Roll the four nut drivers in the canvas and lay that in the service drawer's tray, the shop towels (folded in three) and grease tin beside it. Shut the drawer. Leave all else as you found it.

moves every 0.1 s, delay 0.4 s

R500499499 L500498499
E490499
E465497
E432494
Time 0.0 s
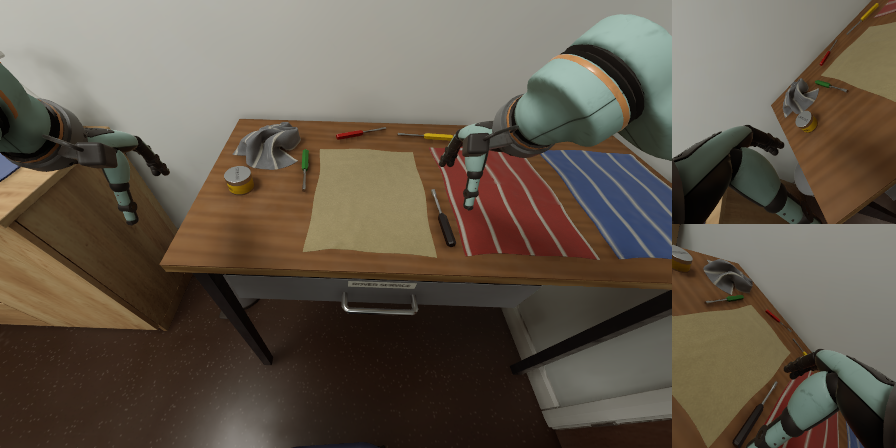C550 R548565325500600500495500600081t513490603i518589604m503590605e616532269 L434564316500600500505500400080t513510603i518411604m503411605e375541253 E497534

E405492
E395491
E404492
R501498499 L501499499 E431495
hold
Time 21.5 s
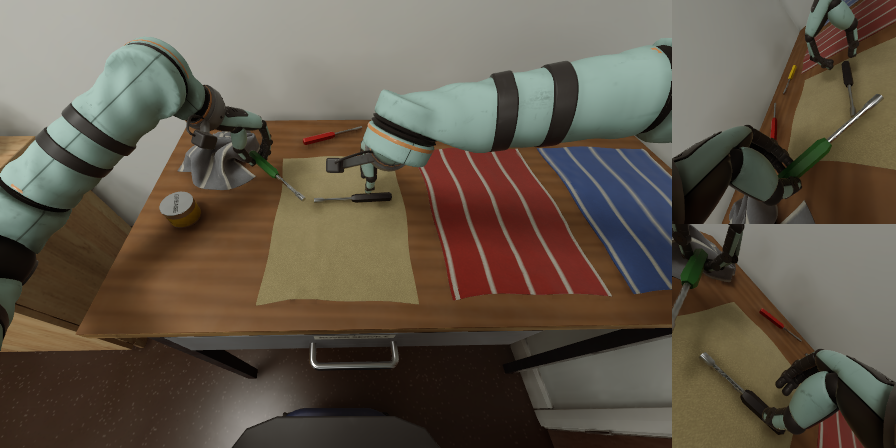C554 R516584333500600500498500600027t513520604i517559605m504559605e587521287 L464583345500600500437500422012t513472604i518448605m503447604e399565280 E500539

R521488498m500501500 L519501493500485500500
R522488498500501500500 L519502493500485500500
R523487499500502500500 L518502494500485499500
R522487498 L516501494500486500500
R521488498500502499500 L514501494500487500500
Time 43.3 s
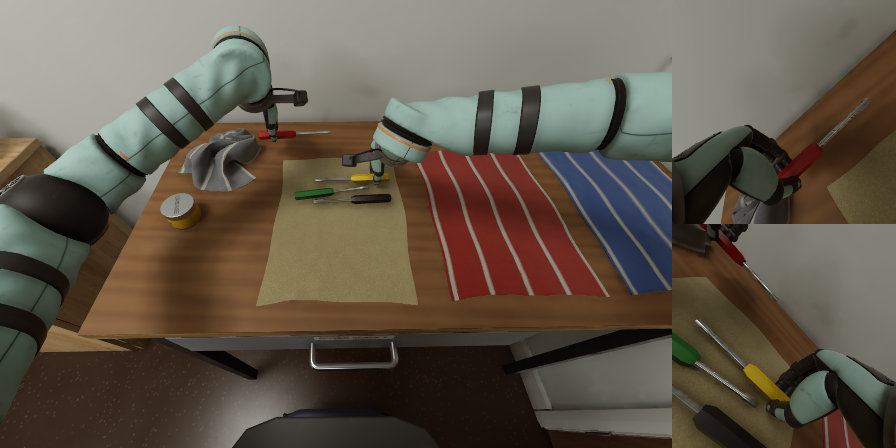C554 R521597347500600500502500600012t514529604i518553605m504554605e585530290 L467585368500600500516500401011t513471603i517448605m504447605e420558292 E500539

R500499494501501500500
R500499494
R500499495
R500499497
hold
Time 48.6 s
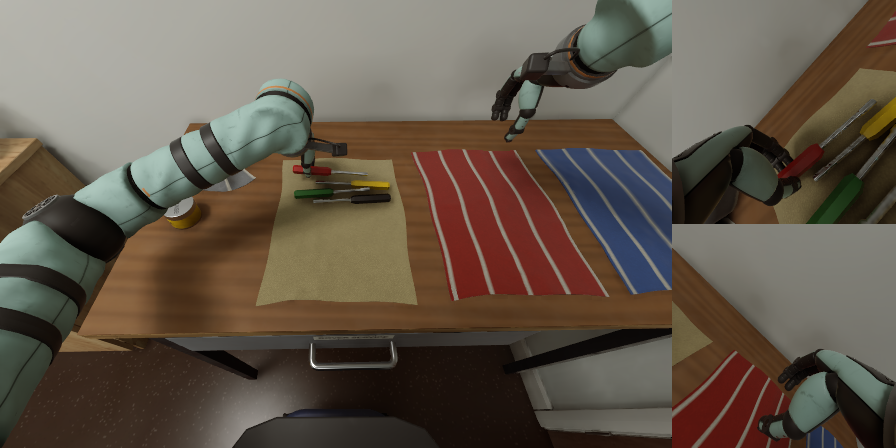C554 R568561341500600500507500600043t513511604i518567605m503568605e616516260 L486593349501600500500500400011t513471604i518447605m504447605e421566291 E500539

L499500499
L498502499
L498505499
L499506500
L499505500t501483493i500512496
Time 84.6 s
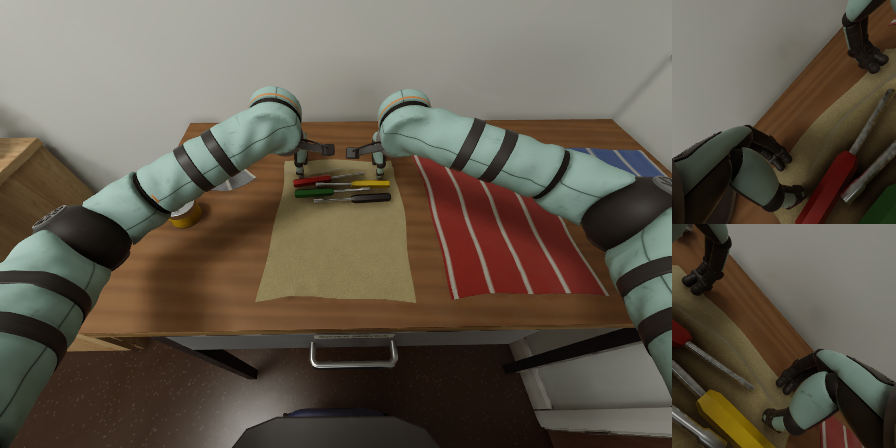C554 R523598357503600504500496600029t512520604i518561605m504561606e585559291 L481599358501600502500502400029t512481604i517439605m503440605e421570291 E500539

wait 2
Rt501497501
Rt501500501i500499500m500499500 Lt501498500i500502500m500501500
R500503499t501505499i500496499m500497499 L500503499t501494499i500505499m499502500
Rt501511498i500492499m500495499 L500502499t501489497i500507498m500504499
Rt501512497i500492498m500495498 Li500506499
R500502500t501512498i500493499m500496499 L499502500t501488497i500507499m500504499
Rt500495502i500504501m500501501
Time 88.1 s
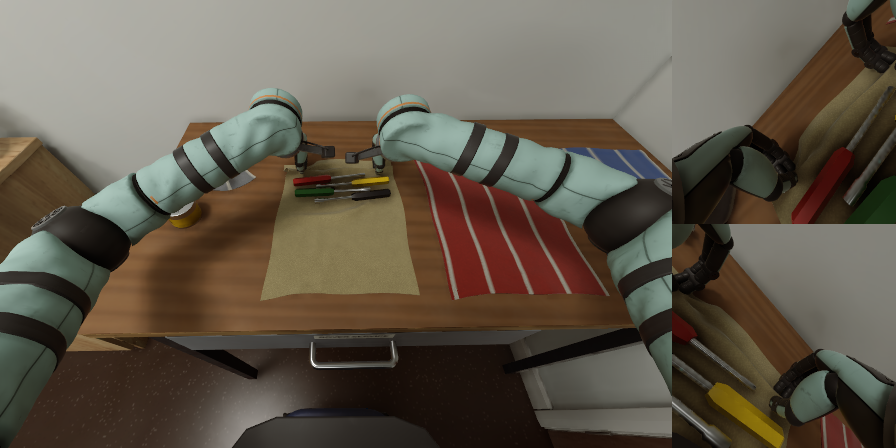C554 R523599356503600506500494600003t513535602i517550604m504551605e586559291 L481599356500600501500501400000t513465602i517453604m504450604e421570290 E500539

Rt502515493i499489496m500496499 L499504497t502485493i499511496m500505498
R500503498t502516492i499488495m500496499
R500503497t502516492i499487495 Lt503487493i499511495m500504498
Rt503517492 L500504498t504487493i499511495m500505498
Rt503517491m501496498
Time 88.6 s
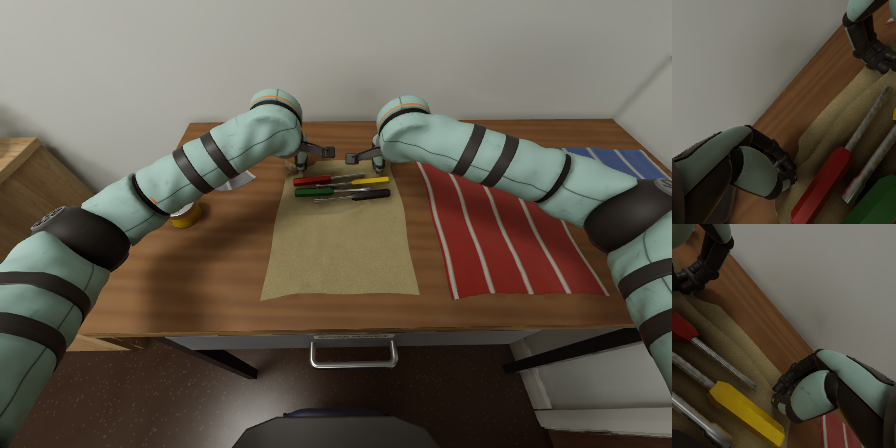C554 R523599355503600506500494600000t513538601i518548603m503546603e586559290 L481599356500600501500501400000t513461601i518455604m504453603e420570290 E500539

R500499500500500500500i498486494 L500499500500500500500t501507505i500499503m500501503
Rm500495498 Lt502506505i501494503
Rm500495498 Lt502504504m500502502
Lt502499501m500505500
Rt504517491i501485494 Lt501497500i500497500m500505500
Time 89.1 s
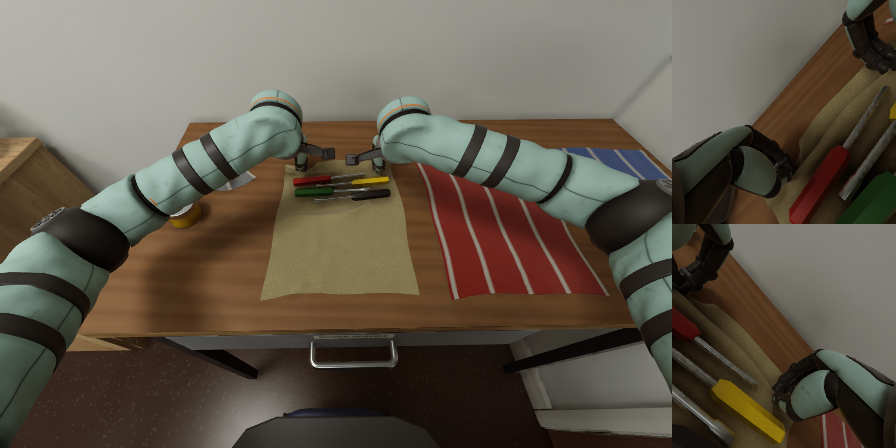C554 R523599355503600506500494600000t513540601i518548604m504545603e586559290 L482599356500600501500501400000t511458600i517457603m503455603e420570290 E500539

Lm500505500
Lt501490496i499508497m501503498
Rt504518491 Lt502481491i499515494m501505496
Rm501495498 Lt503474486i499519492m501507495
Lt503476487
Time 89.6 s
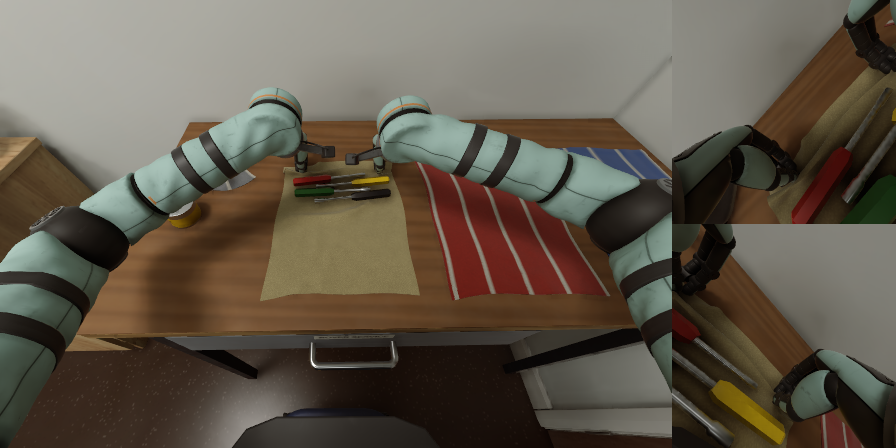C554 R523599355503600506500494600000t512539602i515547604m503545603e587559290 L482598356500600502500502400000t513462605i518451605m503460606e420569290 E500539

hold
R500500499i501485493
hold
L499500499
L499498499
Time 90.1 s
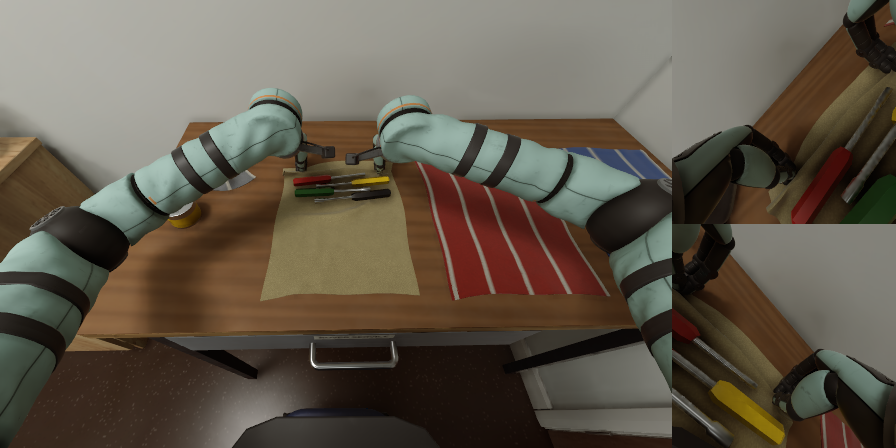C554 R523598355503600506500494600000t512539602i515547604m503545604e587559290 L482598356500600502500502400000t513459603i516453605m504461604e420570290 E500539

Rt504519490 L499495500
L499492500499500500500
L499492500
L500492500
L500494500t502481490i501517493m500505497
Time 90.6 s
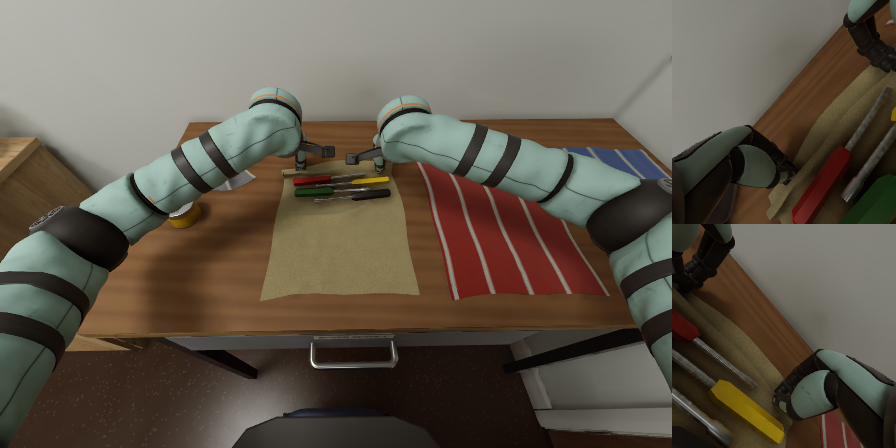C554 R523598355503600506500494600000t512539602i514547604m503545603e587559290 L481598356500600501500501400000t513459603i515453605m505461604e420569290 E500539

L500496499t501491496i501511496m499501499
L499498497t500507500i501501499m499492501
L499498496t499511501i500498500m499493501
L500498496t500510501m500491501
L500498495t500510501i500495500m500493501
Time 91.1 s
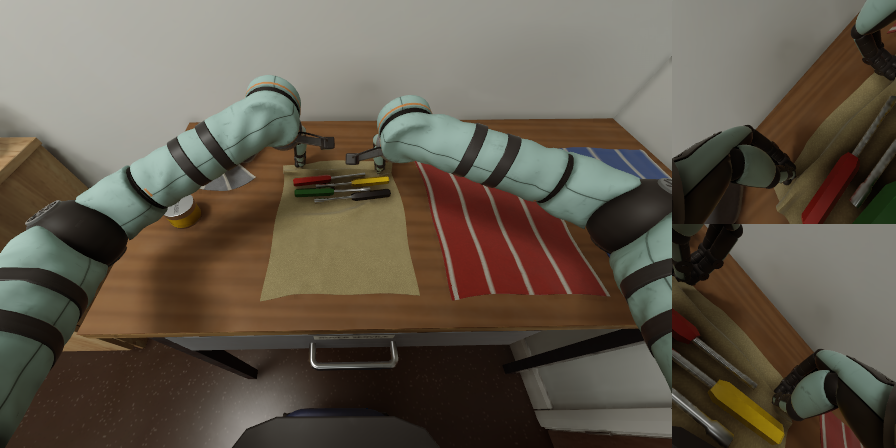C554 R523598355503600506500494600000t512539602i514547604m504545604e587559290 L481595356500600501500501400000t513459603i518454606m505461604e421567290 E500539

Lm500494500
L500498497t500507500i500494500m500493500
hold
hold
hold
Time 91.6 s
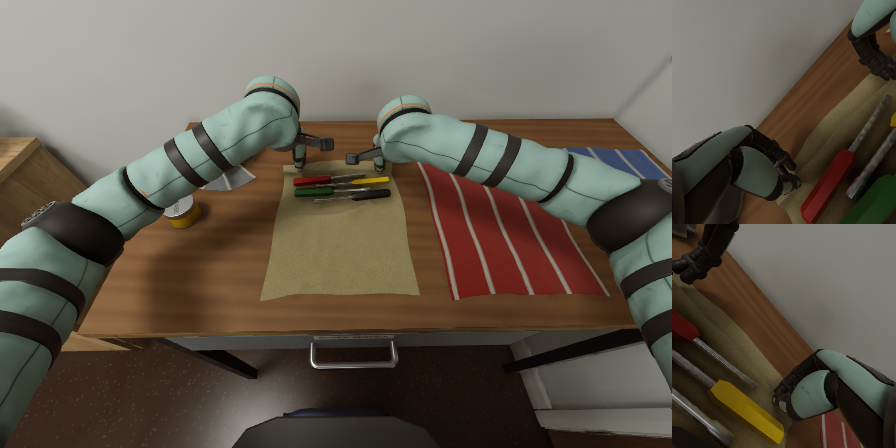C554 R523598355503600506500494600000t512539602i514547604m504545604e587559290 L481594354500600501500501400009t513471604i518450605m504450605e420568290 E500539

hold
L500499499i500499500
L500501500t500501500m500499500
L500503500t500502500i500498500
L499503501m500499500
L499504501
L500504500
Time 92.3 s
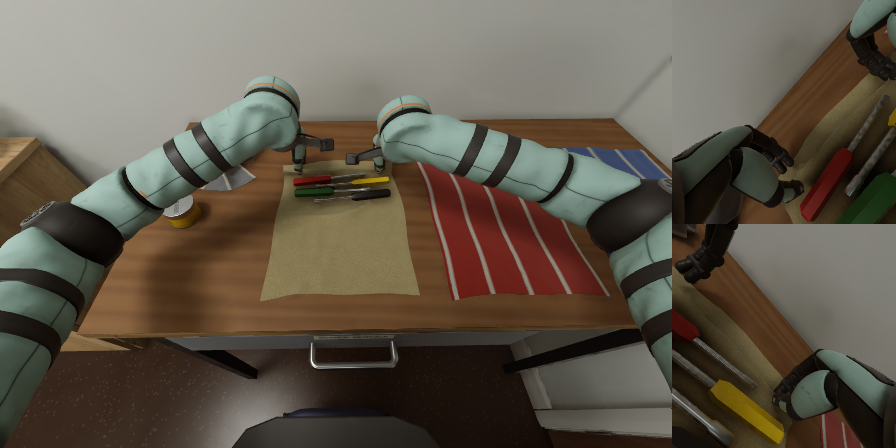C554 R523598355503600506500494600000t512539602i514547604m504545604e587559290 L481594354500600501500501400018t513476604i518445605m504445605e420568290 E500539

L500503499
L500503499
L500503499
L500502499
hold
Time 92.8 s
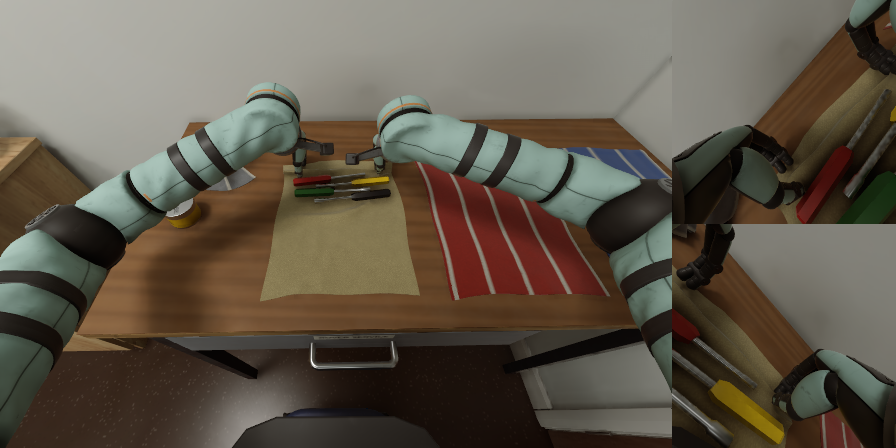C554 R523598355503600506500494600000t512539602i514547604m504545604e587559290 L481597355500600501500501400022t513478604i518443605m504444605e420569290 E500539

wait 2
L500501499t500498500i500502500
Lt501493499i500504499m500502500
Lt501489497i500507498m500503499
Lt501490497m500503499
Lt501490497i500506498m500503499
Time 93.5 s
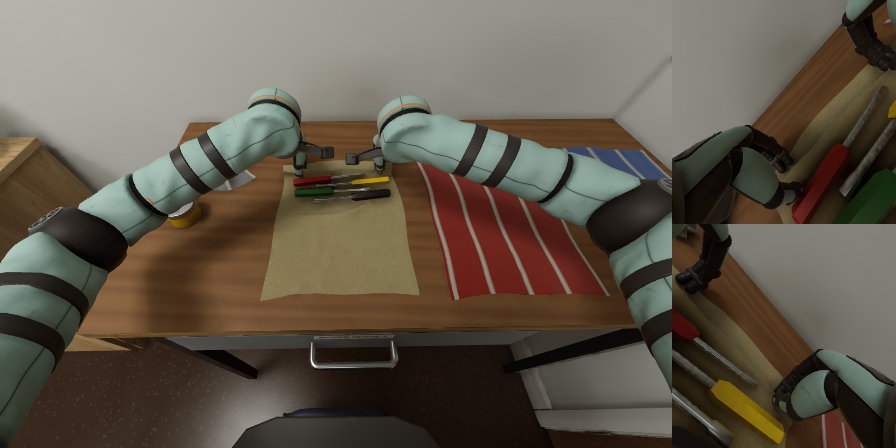C554 R523598355503600506500494600000t512539602i514547604m504545604e587559290 L481598355500600501500501400021t513478604i518444605m504444605e420570290 E500539

hold
Lm500502500
L499500499t500498500
L499501499t500500501i500500501
Lt499502501i500499501
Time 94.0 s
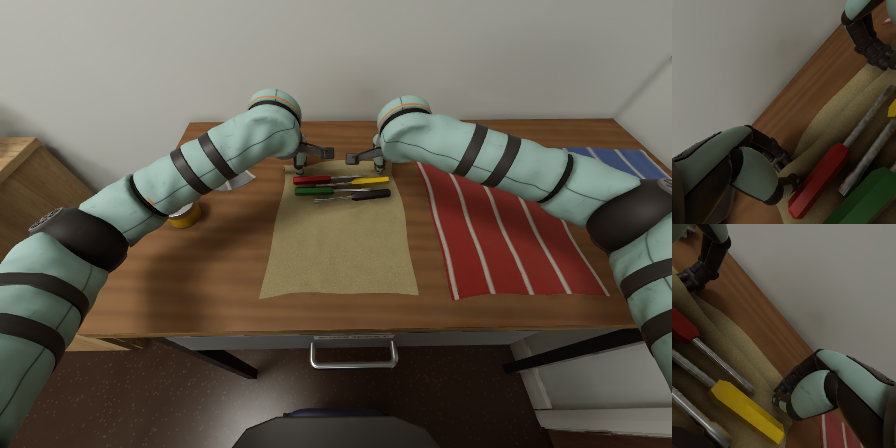C554 R523598355503600506500494600000t512539602i514547604m504545604e587559290 L481599355500600501500501400004t514466601i518451603m504448604e420570290 E500539

Lt499503501m500499501
Lt499504501i500498501
L500502499m500499501
Lt499505502i500497502
Li500496502m500498502
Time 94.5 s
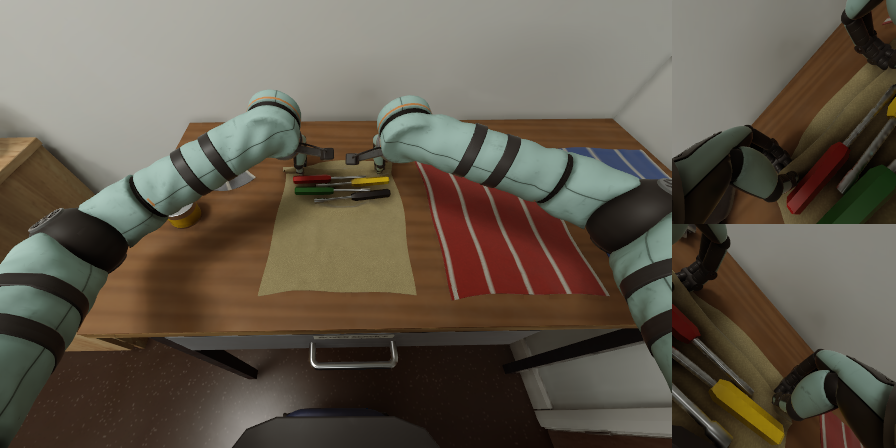C554 R523598355503600506500494600000t512539602i514547604m504545604e587559290 L481599355500600501500501400003t514466602i518452603m504449604e420570290 E500539

L500502498t500499500i500499500m500499500
L499502498t501493498i500503499m500502500
hold
L500501499t501493498i500504499
Lt500494498m500501500
Lt500493498i499504499m500501500
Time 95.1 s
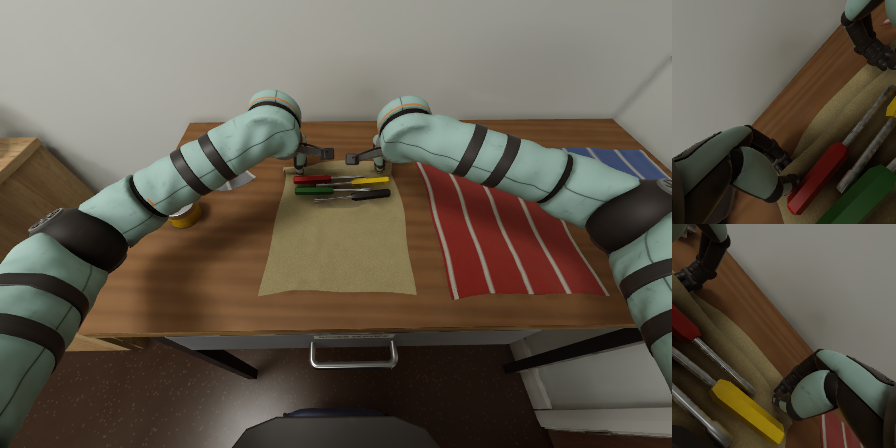C554 R523599355503600506500494600000t512539602i514547604m504545604e586559290 L481599355500600501500501400004t513467603i518452604m504449604e420570290 E500539

Lm500502500
hold
Lt501492497i500505498
L499501498
Li500506498
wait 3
L500500499
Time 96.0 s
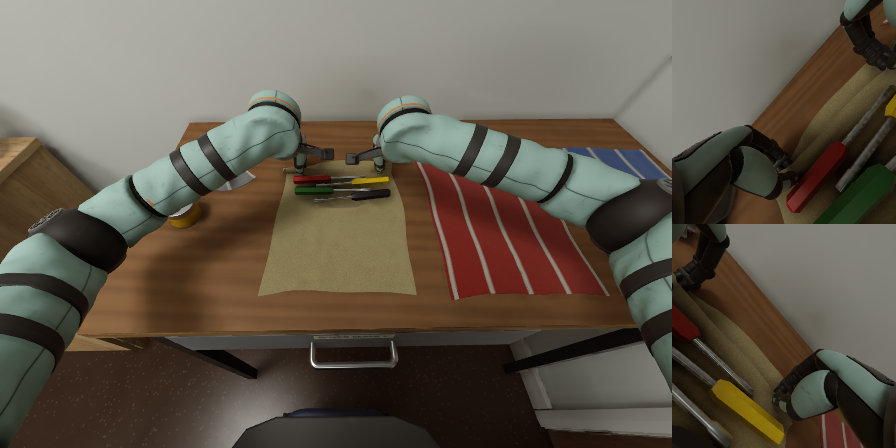C554 R523598355503600506500494600000t512539602i514547604m504545604e587559290 L481599354500600501500501400000t513464603i517452604m504452604e420570289 E500539

Lm500502499
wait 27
R500499499 L500499499501500500500
R500497498500500501500 L500497498
R499495498 L500495498501500500500
R499492497501500501500 L500492497502500500500
R500491496501500502500 L500491496503500499500m500501500
R500492496501499502500 L500491496503500499500
R500493496501499502500 L500492496503500499500
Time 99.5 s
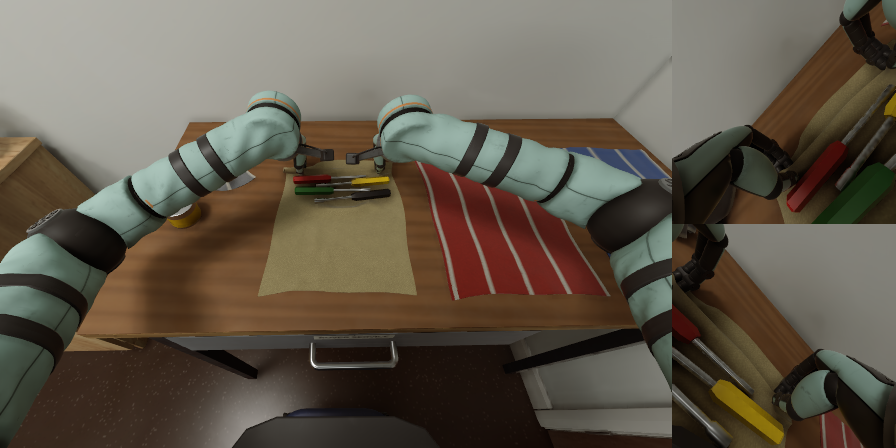C554 R523598354502600506500494600000t512539602i515547604m504545604e587558289 L481598354500600502500502400000t513464603i517452604m504452604e419570289 E500539

R500493495502500502500 L500493495503500499500
R500493493503500502500 L500493493504500498500
R499493491504500502500 L500493492505500498500
R499494490505500503500 L500495491505500498500
R500495491505500502500 L500496491505500499500
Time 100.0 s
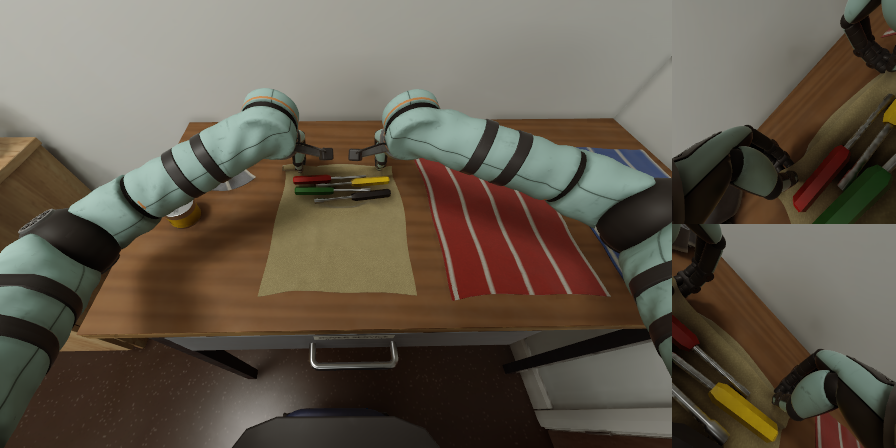C554 R523594353499600508500492600000t512539602i515547604m504545604e589557289 L481594352502600508500508400000t513465603i517452604m504452604e417570288 E500539

R500497491504500502500 L500497491505500499500
R500498491504500502500 L500498490504500499500
R500498490505499501500 L500498489504500498500
R500499489505499501500 L500498489505501498500
R499499489504500501500 L500498490505501499500
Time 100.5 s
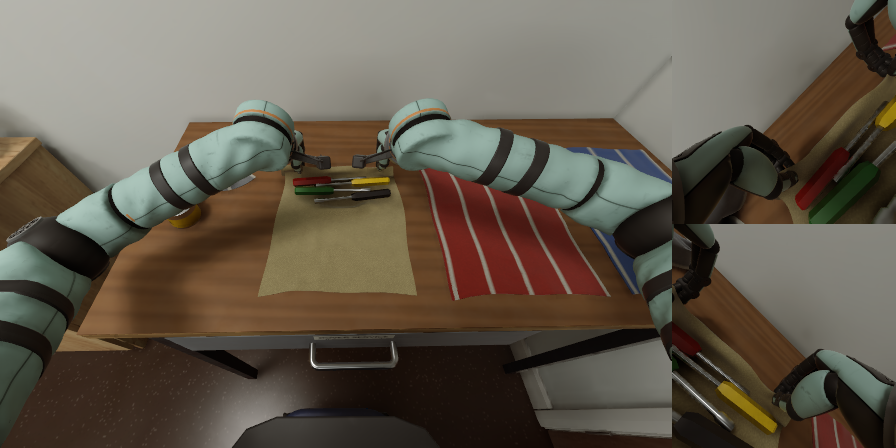C554 R523592349495599516500484599000t512539602i515547604m504545604e594558287 L481592349505598517500517401000t513464603i517452604m504452604e413572286 E500539

R499498491504500501500 L500498491504500499500
R500498493503500501500 L500499493503500499500
R500499495502500501500 L500499495
L501499497501500500500
hold
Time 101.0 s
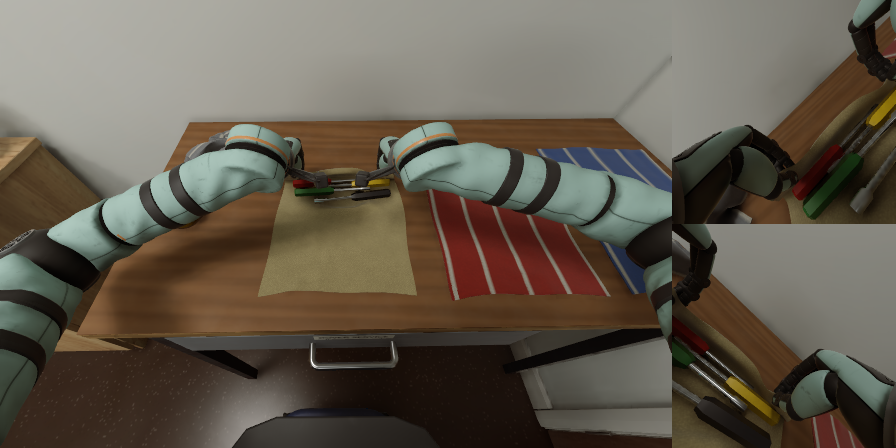C554 R523592344492597525500475597000t512539602i515547604m504545604e597561284 L482592344508596525500525403000t513464603i517452604m504452604e410575284 E500539

hold
hold
hold
R500498497501500500500 L500498497
R500498495 L500498496501500500500
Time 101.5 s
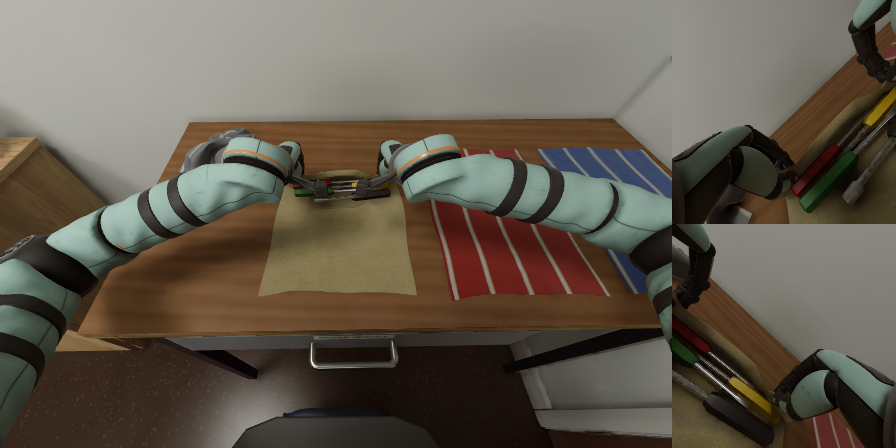C554 R523592343491596527500473596000t512539602i515547604m504545604e597561284 L482592343508596528500528404000t513464603i517452604m504452604e410576283 E500539

R500499493502500500500 L499498494502500500500
R500499491503500500500 L499499491503500500500
R500499489503500500500 L500499489503500499500
R500499488503500501500 L500499488503500499500
R500499487504500501500 L500499488503500500500
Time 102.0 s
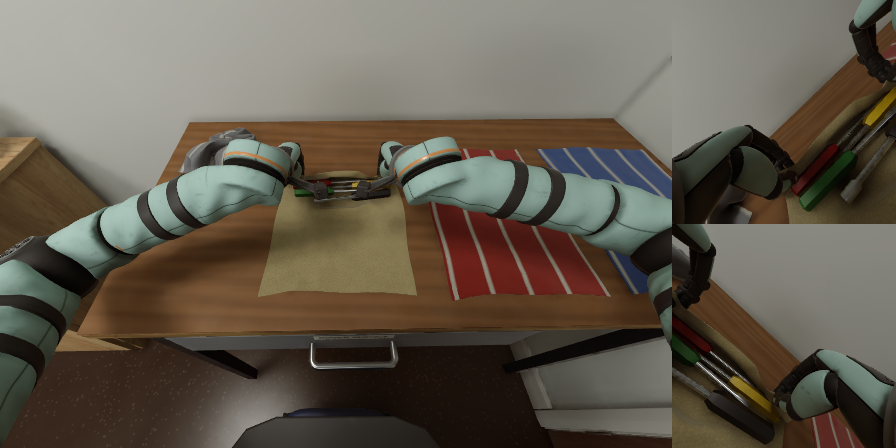C554 R523592342491595529500471596000t512539602i515547604m504545604e598562283 L482592341508595529500529404000t513464603i517452604m504452604e409576282 E500539

R500499487504500500500 L499499487504500500500
R500499487503500500500e503501498 L499499487504500500500e495502496
R499499487503499500500 L500499488503500500500
R500498489503499500500 L500499489503500500500
R500499491503500501500 L500499491503500500500
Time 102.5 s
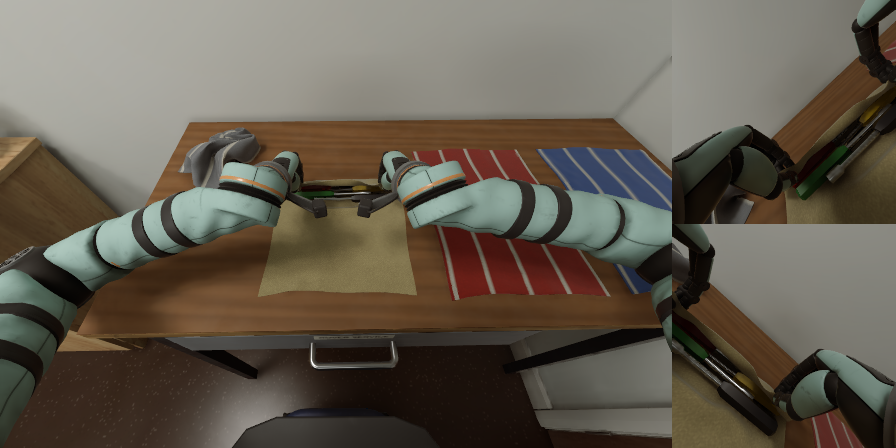C554 R523592336490593535501465594000t512539602i515547604m504545604e600564281 L481592336509593535500535406000t513464603i517452604m504452604e407579280 E500539

R500499493 L500499493
R500499495501500500500 L500499496501500499500
hold
hold
L500498498
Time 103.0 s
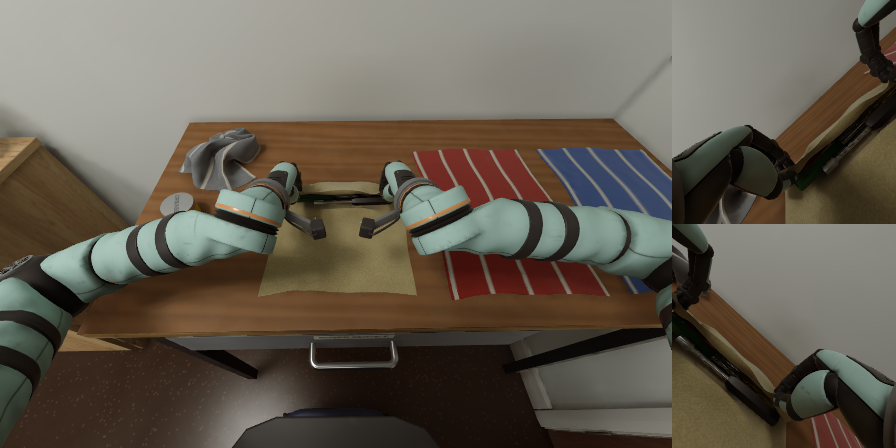C554 R523592331489591540500460592000t512539602i515547604m504545604e601566280 L481592331509591540500540408000t513464603i517452604m504452604e406581278 E500539

hold
hold
hold
hold
Le494481507
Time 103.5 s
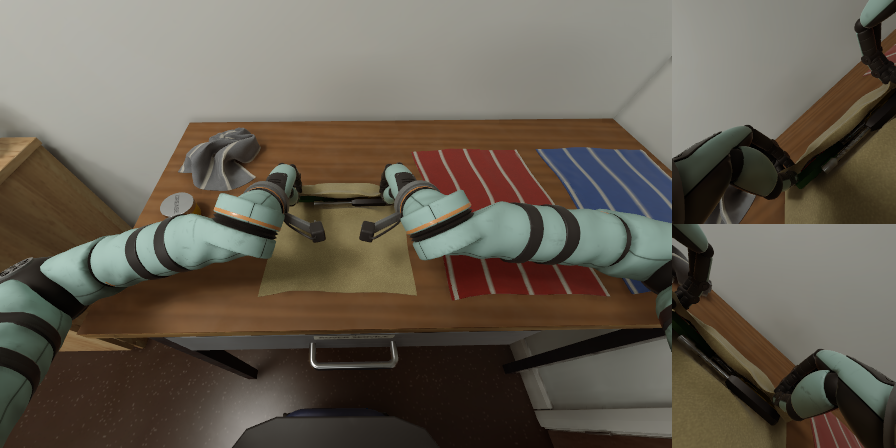C554 R523592331489591540500460592000t512539602i515547604m504545604e602566280 L481592331510591540501541409000t513464603i517452604m504452604e406581278 E500539

Le490463513
L500498499e491457513
Le495457511
Le497459510
Le499473506
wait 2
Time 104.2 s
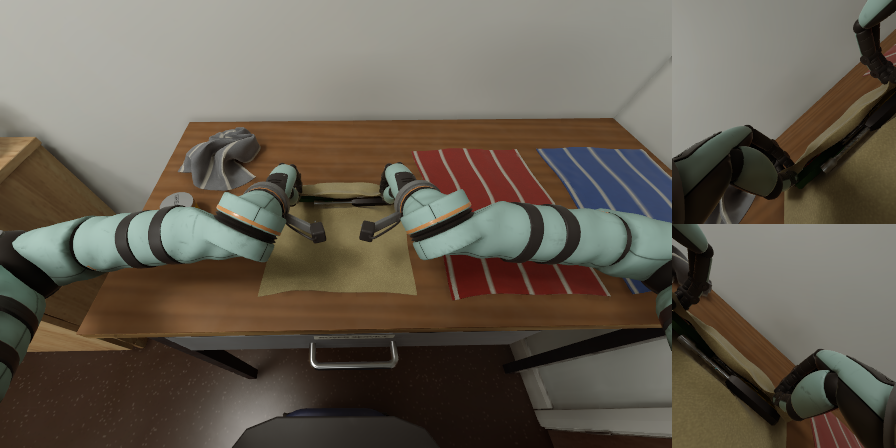C554 R523592331489591540500460592000t512539602i515547604m504545604e602566280 L482592331510591541501541409000t513464603i517452604m504452604e403564283 E500539

hold
hold
Re499494503
Re500485505
R499498499e500481505
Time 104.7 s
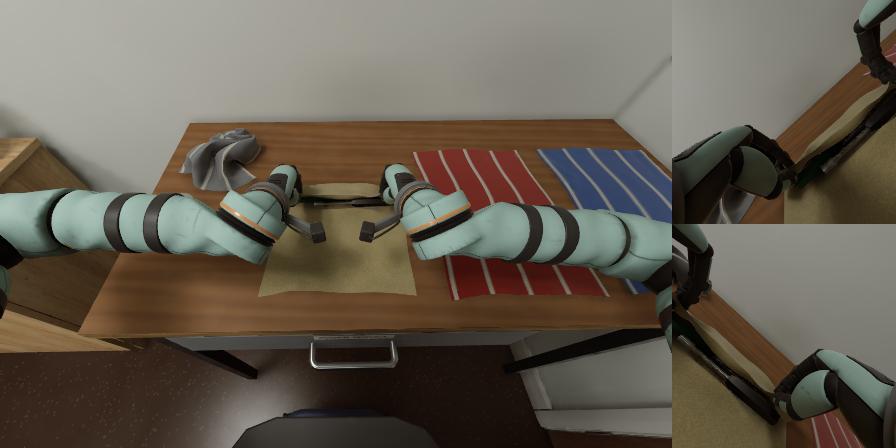C554 R523592331489591540500460592000t512539602i515547604m504545604e602566280 L482592331510591540501541409000t513464603i517452604m504452604e402558285 E500539

Re499486503 L499498499
hold
hold
hold
R500499498 L500499498
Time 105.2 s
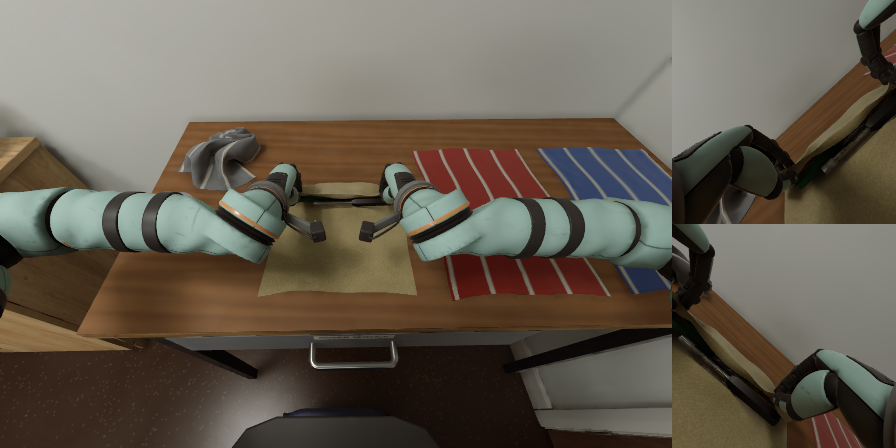C554 R523592331489591540500460591000t512539602i515547604m504545604e602560281 L481592331510591540501541409000t513464603i517452604m504452604e402558285 E500539

R500500496 L500500497
R500501495 L500501495
R500501495 L500501495
R500500496 L501500495
R500499496
R500499497499500500500t503513494i502488495m500497498 L500499497499501501500
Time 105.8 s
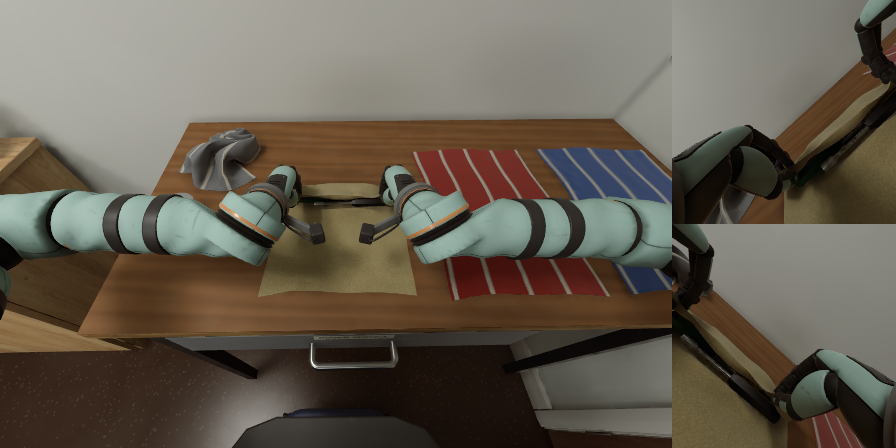C554 R523593330489591540500460592000t512539602i515547604m504545604e602560281 L481593330510591541501541409000t513464603i517452604m504452604e402558284 E500539

R500499497498500500500t501499500i502495499m500502501 L499499497498501501500i500506498
R500498497498500500500t500490502i502502500m500505501 L500499497497500500500t500496499i500504499m500501500
R500498497497500500500t500489502i502503501m500506501 L500498497497499500500t500504501i500499501m500497501
R500498498497500500500t500486502i502507501m500507501 L500498498497500500500t499509502i500495501m500495501
R500499498496500500500t500493501i501504501m500504501 L500498498497500500500t499509502m500496501
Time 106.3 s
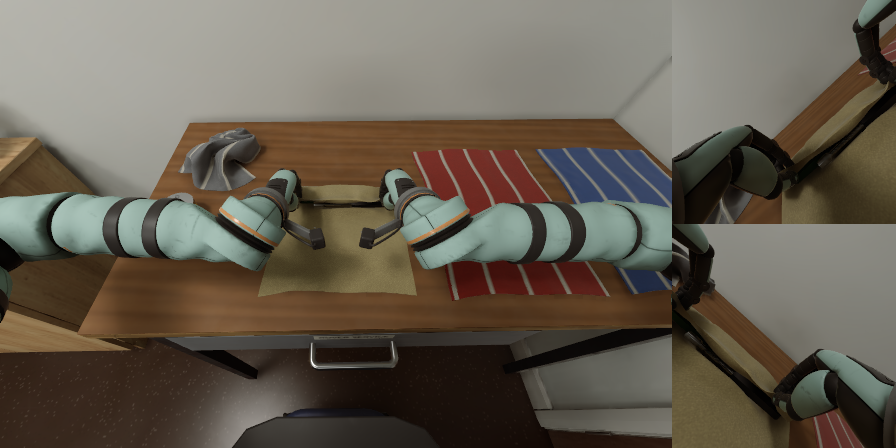C554 R523593328489592539500461592000t513539602i516548604m504545604e602560281 L481593328510592539499539408000t513464603i517452604m504452604e402558284 E500539

R500499498496500500500t500494500i500505500m500505500 L500498498496500500500t500510501i500493500m500494500
R500498499496500500500t500498500i500502500m500502500 L500498498496500500500t500504500i500498500m500498500
R500498499496500500500t500496500i500505500m500505500 L500498499496500500500t500506500i500495500m500495500
R500498499495500500500t500498500i500503500m500503500 L500498500495500500500t500502500i500498500m500498500
R500497500494500500500t500495500i500505500m500505500 L500497500494500499500t500506500i500495500m500495500
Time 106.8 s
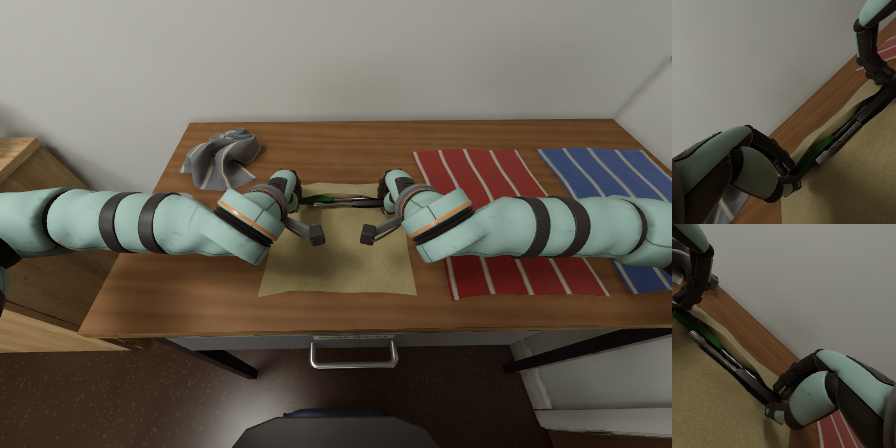C554 R523593327489594532500468595017t513524604i518554605m504554605e602559281 L481593327510594532500532405015t513474605i518446605m504446605e402557285 E500539

R500495502494500500500t500498500i500502500m500502500 L500495501494500499500t500502500i500498500m500498500
R499492503493500501500t500495500i500504500m500504500 L501493503493500499500t500505500i500495500m500495500
R499491504491500501500t500498500i500502500m500502500 L501492505491500499500t500502500i500498500m500498500
R500491506490500501500t500495500i500504500m500504500 L501491506490500499500t500505500i500495500m500495500
R500490507490500501500t500498500i500502500m500502500 L502490506490500499500t500502500i500498500m500498500
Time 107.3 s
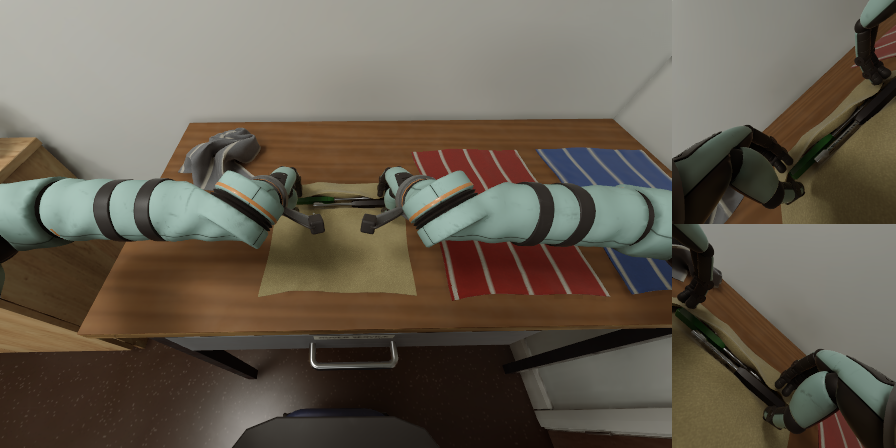C554 R523593328489597523500477597026t513520604i518559605m503559605e602556282 L481593328510597523500524403025t513479605i518442605m504442605e402554285 E500539

R499491507490500501500t500495500i500504500m500504500 L502491506490501498500t500505500i500495500m500496500
R499492507490500502500t500498500i500502500m500502500 L502492507490501498500t500502500i500498500m500498500
R499493508490500502500t500495500i500505500m500505500 L501494509490500498500t500506500i500495500m500495500
R499496510490500502500t500498500i500502500m500502500 L502495510489500498500t500502500i500498500m500498500
R498497511489500502500t500494500i500506500m500506500 L502496511489500498500t500506500i500494500m500494500
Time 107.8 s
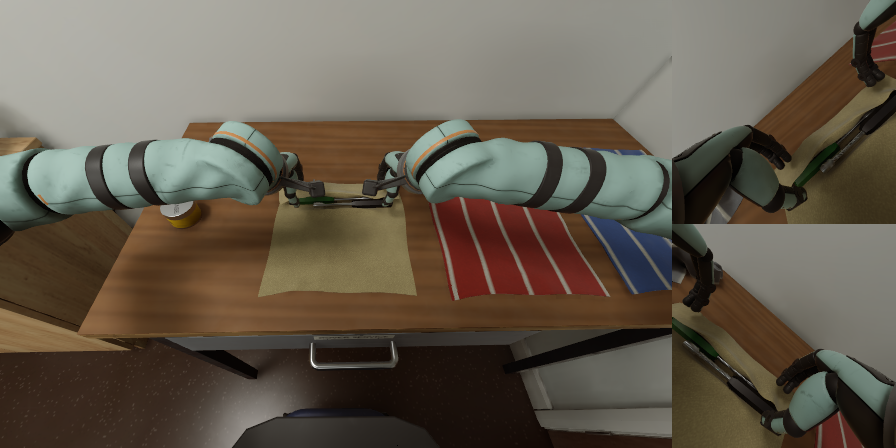C554 R522589331487599505501495600035t512516604i518563605m503563605e600551284 L482589331513599505500505400034t512484604i518437605m504437605e404549287 E500539

R498496511490500502500t500498500i500502500m500502500 L502496511490499498500t500502500i500498500m500498500
R499497509492500501500t500495500i500505500m500505500 L502497509492499499500t500506500i500495500m500495500
R499497506495500501500 L501497506495500499500
R500497503498500501500 L501498502
R500498500 L500498500500500500500
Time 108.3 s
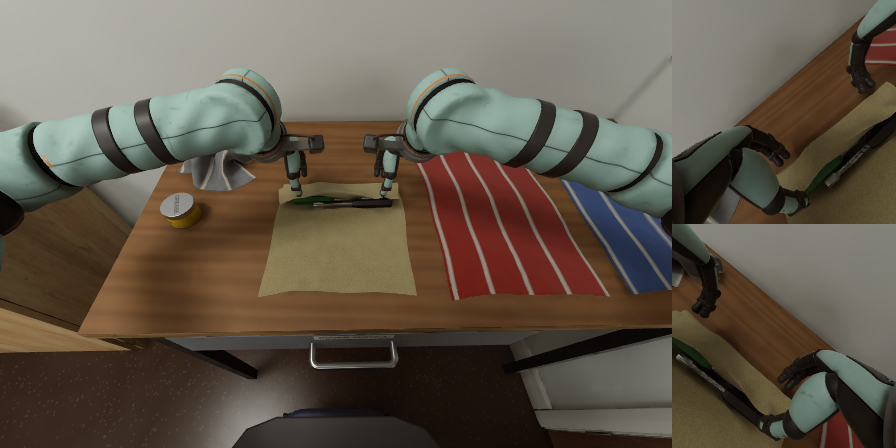C554 R522587336483597485500516599046t512510604i518569605m503569605e596548286 L484587336516597484500484401046t512490605i518431605m504431605e408547289 E500539

R500499498500500500500
hold
L500499499
R499500498 L501500497
R498501495501500501500 L503502495501500499500
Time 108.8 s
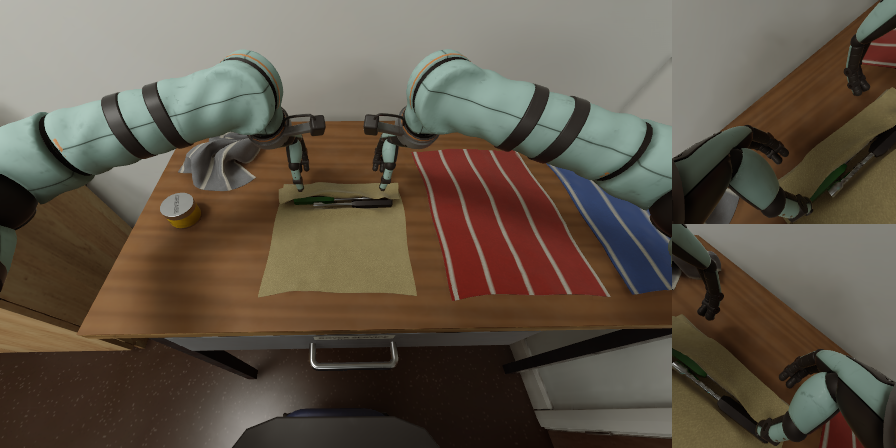C554 R521587338482596479500521598052t512507604i518572605m503572605e594548287 L484587338517596480500479402053t512494605i518428605m503428605e410547290 E500539

R497502492 L504503493501500498500
R497503491502501502500 L505504491502499498500
R497504491502501502500 L505504491
R497505492502500501500 L504504491502500499500
R498504493502500501500 L502503493502500499500
R499503494 L500503495502500499500
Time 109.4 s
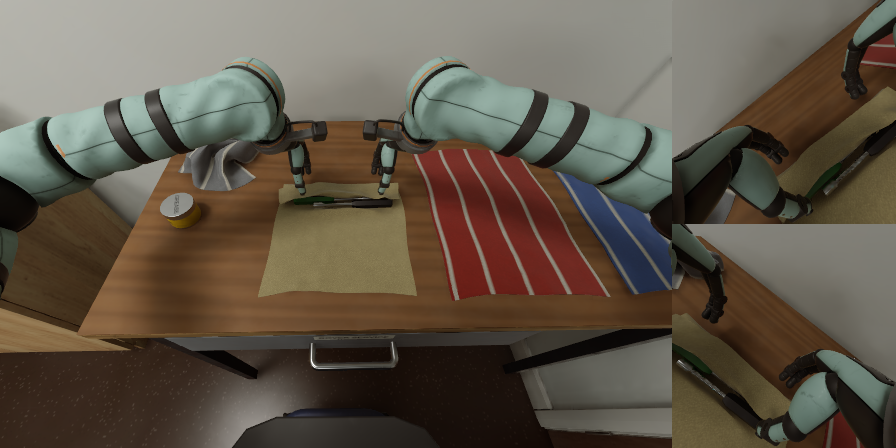C554 R520588336481596481500520598052t512507604i518572605m503572605e596549286 L485588336519596481500481402053t512494605i518428605m503428605e409548289 E500539

R500502495502500500500 L500502495
R500502496 L500502495501500500500
R500502496501500500500 L500501496502500500500
R500501497501500500500 L500500498
L500500498
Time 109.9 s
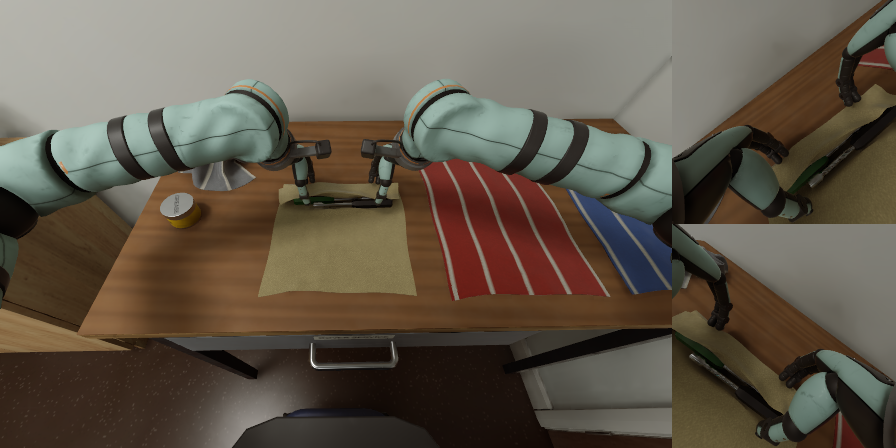C554 R519591333479596484500516599052t512507604i518572605m503572605e597551285 L487591333521597485500484401053t512494605i518428605m503428605e408550289 E500539

hold
hold
L500498499
hold
R500498498
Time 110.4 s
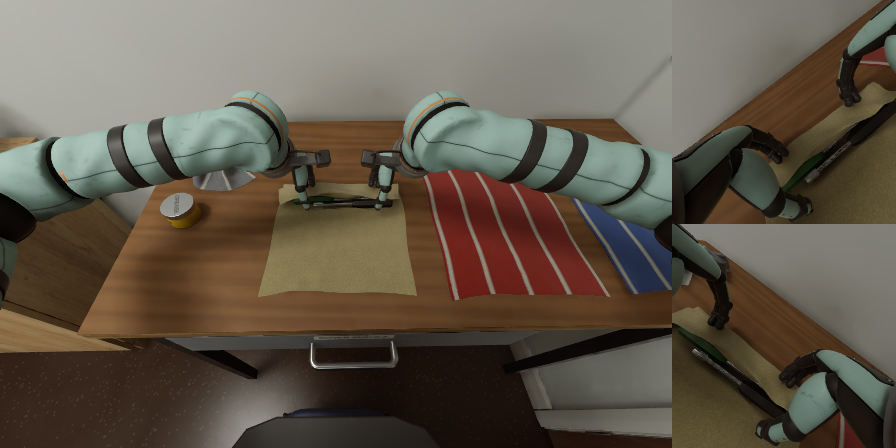C554 R519592332479597486500514599052t512507604i518572605m503572605e598552285 L487592332521597487500486401053t512494605i518428605m503428605e407551288 E500539

R500498497501500500500 L500499497
R500499496 L500499495501500500500
R500500495501500500500 L500499494
R500499494 L500499494501500500500
R500499493501500500500 L500499493502500500500
R500499493502500500500 L500499493
R500499492502500500500 L499499493501500500500
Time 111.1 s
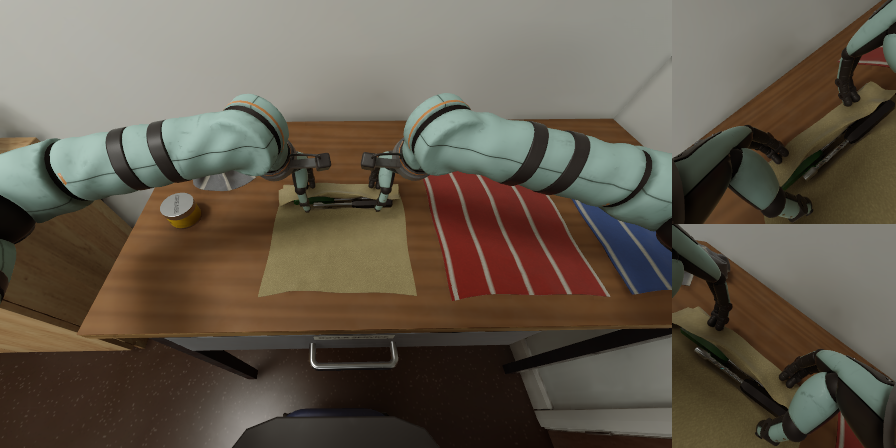C554 R519593331479597487500513599052t512507604i518572605m503572605e598552285 L487593331521597487500487401053t512494605i518428605m503428605e407551288 E500539

R500500492502500500500 L499499492502500500500
R500500492 L500499492502500500500
R500499491502500500500 L501500491502500500500
R500498490502500500500 L500500490502500500500
R500499491502500500500 L500499490502500500500
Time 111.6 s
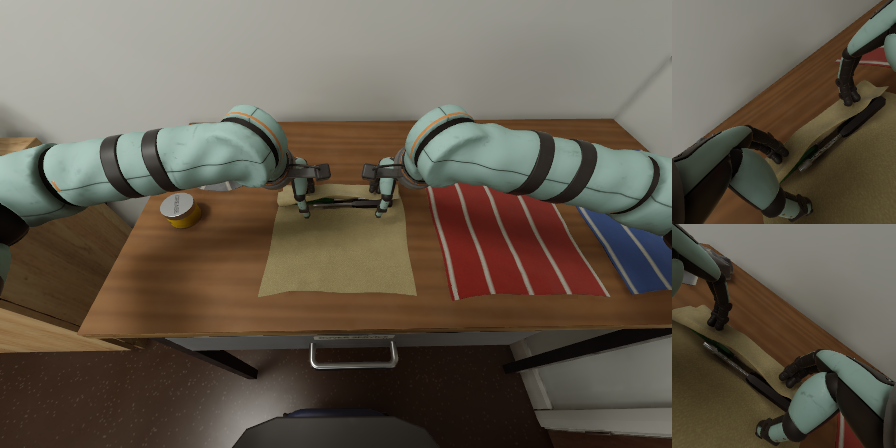C554 R519593327479597491500510600052t512507604i518572605m503572605e600552284 L487593327521597491500490400053t512494605i518428605m504428605e405551287 E500539

R499499492502500500500 L500499491
R499499493 L500499494501500501500
R500499495 L500499496
L500499497501500500500
Rm500499500
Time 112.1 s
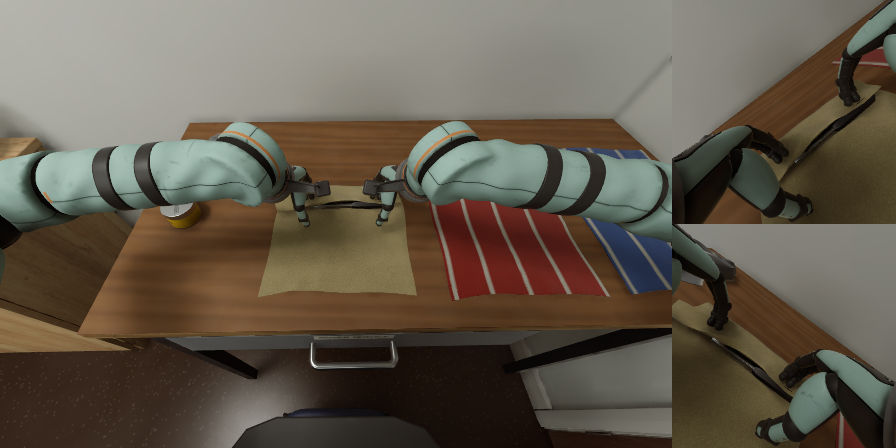C554 R519593323479598494500506600053t512507604i518572605m503573605e601553283 L487593323521598494500494400053t512494605i518428605m504428605e404551287 E500539

L500498499
hold
R500499498
R500499496 L500499496
R500500494 L500500494
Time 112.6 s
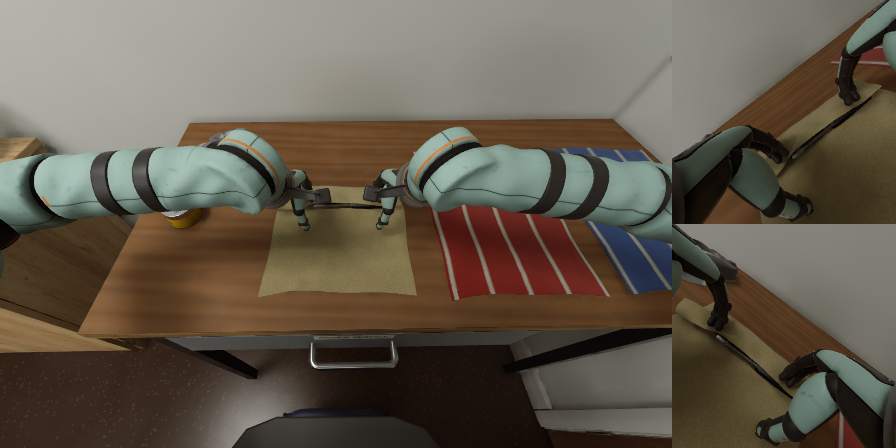C554 R519593322479598494500506600053t512507604i518572605m503572605e602553283 L487593322520598495500495400053t512494605i518428605m504428605e404551287 E500539

R500501492 L500501492
R500502491 L500502491
R500503491 L500503491
R500504492 L500503492
R499504493 L500503493
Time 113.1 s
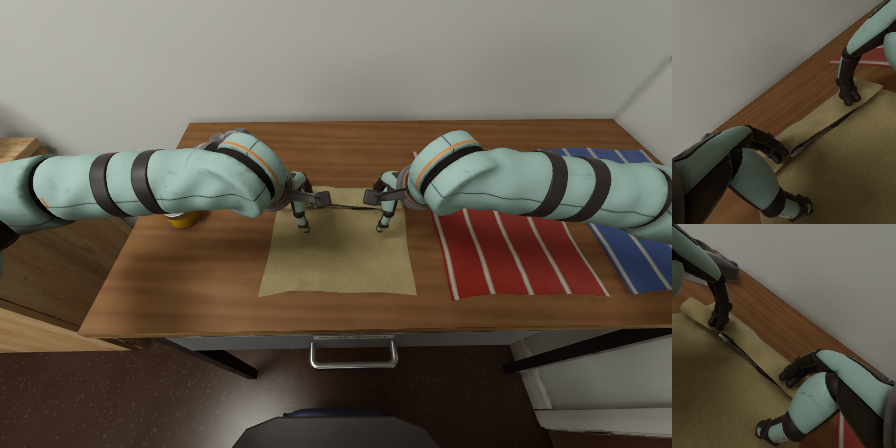C554 R519594320479598494500506600052t512507604i518572605m504571605e602553282 L487594320520598495500495400053t512494605i518428605m504428605e404552287 E500539

R499503493 L500503493
R500501493 L500501492
R500499493 L500500492
R500499492 L500499493
R500499492 L500499493
